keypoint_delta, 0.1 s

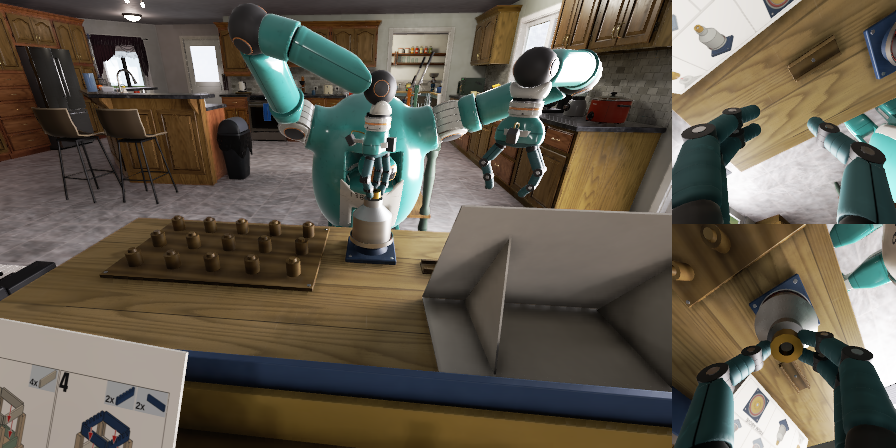R 95 257 754, 0 100 -1, 54 1 84, 26, tips 0 -21 145, 12 23 146, -12 21 146. L 379 218 676, 0 100 -1, -76 0 65, 52, tips 0 35 146, 12 -34 147, -12 -34 147. Base. Camera 423, 0 42 91, 100 0 0

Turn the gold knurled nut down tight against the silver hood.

R499498500497500524502500477t500507498i500494498m500494498 L500500500496500503503500497t500500500i500500500m500500500 B500500500
